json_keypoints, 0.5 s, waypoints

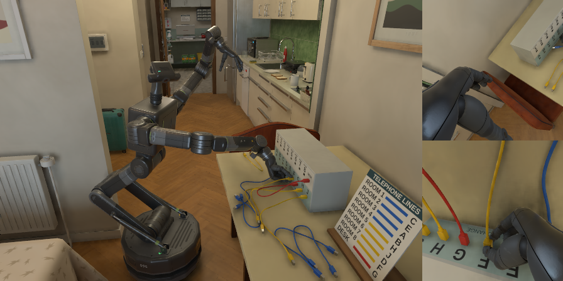R 779 -133 846, 94 -31 -12, -13 -2 -99, 0, tips 18 37 123, 16 57 125, 6 45 63, -10 43 56, -22 41 51. L 398 299 1266, 0 0 -100, -100 0 0, 96, tips 15 12 123, 21 -106 124, 4 -106 125, -13 -107 122, -28 -104 102. Base. Camera 742 -1349 1557, -25 88 -40, 96 27 -2
{"right": {"points": [665.4, -95.8, 860.3, 779.9, -132.8, 855.7, 777.3, -133.2, 835.9], "thumb": [17.7, 37.1, 123.3], "index": [16.4, 56.9, 125.3], "middle": [6.4, 44.7, 63.2], "ring": [-10.4, 43.1, 55.7], "little": [-21.9, 41.4, 51.0]}, "left": {"points": [397.9, 299.1, 1386.2, 339.7, 298.9, 1266.3, 455.7, 298.9, 1266.1], "thumb": [15.0, 12.0, 123.1], "index": [21.1, -105.7, 124.2], "middle": [4.0, -106.2, 125.3], "ring": [-12.5, -106.9, 121.5], "little": [-28.1, -104.4, 102.2]}, "base": [0.0, 0.0, 0.000]}

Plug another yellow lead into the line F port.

{"right": {"points": [662.9, -97.6, 861.7, 777.6, -134.6, 857.1, 774.4, -134.9, 835.1], "thumb": [18.0, 35.1, 123.6], "index": [15.9, 59.8, 124.7], "middle": [6.4, 44.7, 63.1], "ring": [-10.6, 43.4, 55.4], "little": [-21.3, 41.0, 51.5]}, "left": {"points": [399.3, 299.9, 1385.6, 341.1, 299.7, 1265.7, 457.1, 299.7, 1265.5]}, "base": [0.5, 0.2, 0.001]}
